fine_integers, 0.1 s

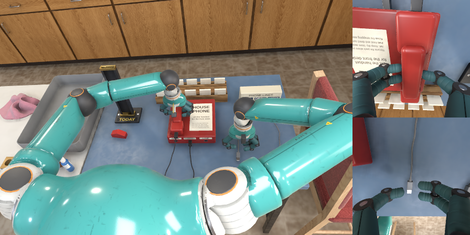R 406 -303 44, 1 1 -100, 5 -100 -1, 25, tips 0 -22 129, 12 20 131, -12 20 131. L 552 -56 80, 17 0 -99, -1 100 0, 34, tips 0 27 129, 12 -24 131, -12 -24 130. Base. Camera -121 -212 880, 63 16 -76, 9 -99 -13
40622,-30275,4439,-31347,-815,-211,2490,0,-2167,12933,1151,2028,13079,-1151,2037,13054,55174,-5555,8029,-174,29696,16,3444,0,2748,12919,1152,-2406,13057,-1151,-2405,13039,0,0,0

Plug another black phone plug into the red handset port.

40642,-30274,4462,-31346,-815,-215,2489,0,-2245,12946,1151,2016,13087,-1151,2015,13068,55176,-5549,7922,-170,29697,28,4287,0,3301,13018,1151,-3006,13056,-1151,-2958,13038,5,0,0
